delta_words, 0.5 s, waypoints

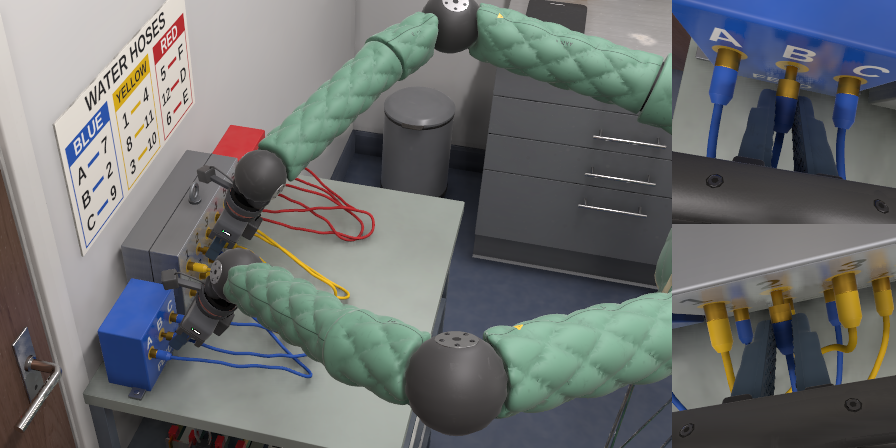R -214 1112 1291, -45 89 12, 25 0 97, 14. L -261 1161 1115, -55 82 15, 26 0 97, 14. Base. Camera 1238, 0 63 78, 100 -1 0

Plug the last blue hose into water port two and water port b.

R left 21 up 2 away 5 tipleft 1 close 14 L left 21 up 3 away 6 tipaway 0 close 14 B500500500
